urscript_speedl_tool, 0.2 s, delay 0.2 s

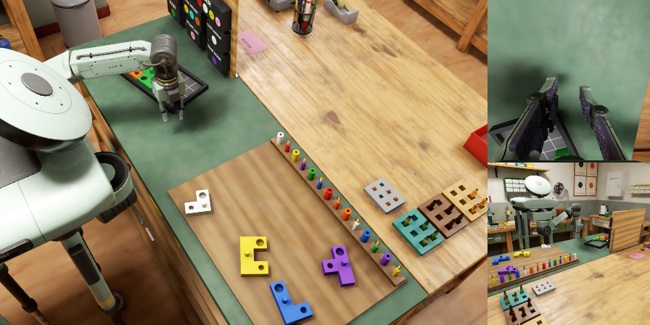R -173 1082 970, 0 100 1, -88 1 -47, 29. Base. Camera 2079, 3 81 59, 100 -4 0

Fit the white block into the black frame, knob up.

speedl(in_tool([0.296, 0.036, -0.001, 0.00, -0.02, -0.02]), a=5)
rq_move(188)
set_base([0.000, 0.000, 0.00])
